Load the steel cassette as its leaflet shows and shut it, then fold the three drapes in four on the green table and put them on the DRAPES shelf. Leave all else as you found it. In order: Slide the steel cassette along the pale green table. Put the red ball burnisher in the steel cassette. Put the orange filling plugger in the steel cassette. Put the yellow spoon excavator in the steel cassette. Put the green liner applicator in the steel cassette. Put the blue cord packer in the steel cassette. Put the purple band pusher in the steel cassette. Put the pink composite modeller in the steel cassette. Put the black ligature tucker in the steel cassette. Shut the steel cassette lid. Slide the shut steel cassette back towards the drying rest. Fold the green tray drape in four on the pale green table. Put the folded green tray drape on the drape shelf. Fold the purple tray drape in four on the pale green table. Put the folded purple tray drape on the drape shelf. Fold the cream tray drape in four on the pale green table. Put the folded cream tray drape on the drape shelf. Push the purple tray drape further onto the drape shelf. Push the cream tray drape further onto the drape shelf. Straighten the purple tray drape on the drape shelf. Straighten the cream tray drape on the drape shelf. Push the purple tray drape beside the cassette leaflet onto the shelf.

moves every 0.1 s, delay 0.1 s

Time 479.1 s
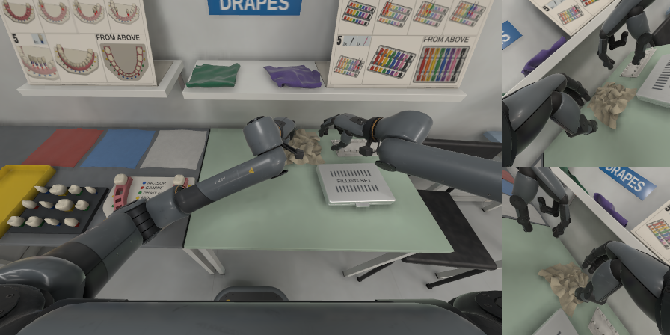C552 R565607364487596526453471583042t517517623i526576624m506576625r487540566e625546255 L526609361514596524458527414042t517483623i526424625m506424625r487460567e433601290 E500552

R510532514493495495500 L510530515493504505500
R510531517494495496500 L512527519494503504500
R510531519494496496500 L513526521495503503500e518488513
R510530519495496496500 L513525522495503503500e516481517
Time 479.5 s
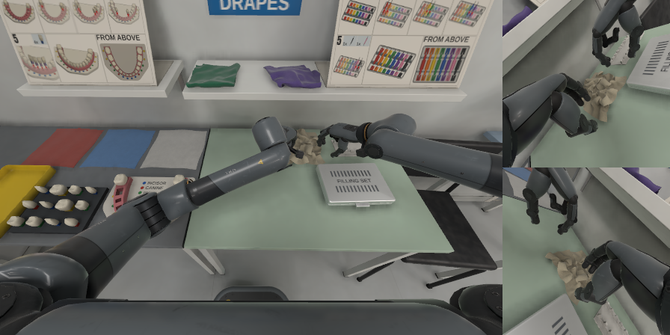C552 R569621369491599515444483581042t517517623i526576624m506576625r487540566e622552265 L529623367507599512451514414042t517483623i526424625m506424625r487460567e439598294 E500552

R509529519495496496500 L512525523495503503500e519479517
R509529520495496496500 L511525523496502503500e524482512
R509529520495496496500 L512525522496502503500e530485508
R507524519496496496500 L510522518497502502500
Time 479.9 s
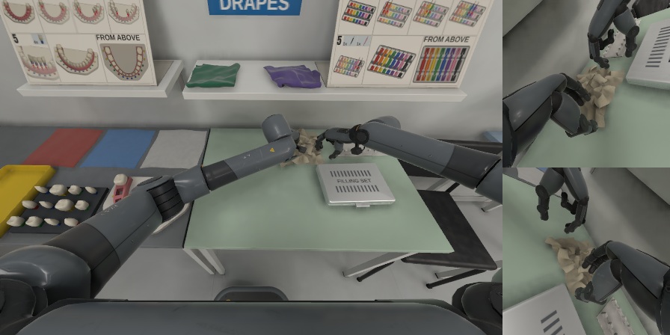C552 R574635378496600506438493578042t517517623i526576624m506576625r487540566e616561276 L535634377502600504447504415042t517483623i526424625m506424625r487460567e448590300 E500552

R504520516497497497500 L507519515498502501500
R502513513498499498500 L503514510
R500509509499499498500 L500510506
R500504505 L499505502
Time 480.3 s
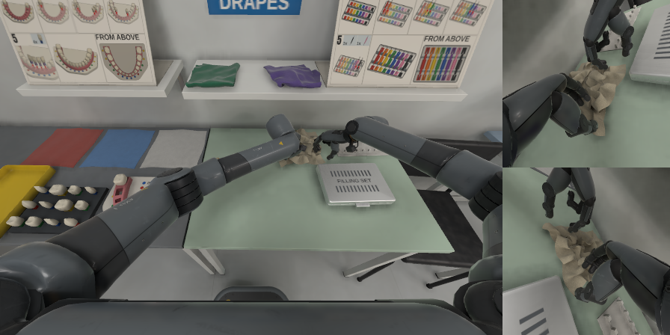C552 R576644385499600500435500576042t517517623i526576624m506576625r487540566e608567285 L537643383500600499444499417042t517483623i526424625m506424625r487460567e459585301 E500552

hold
L500500500
hold
L500500500
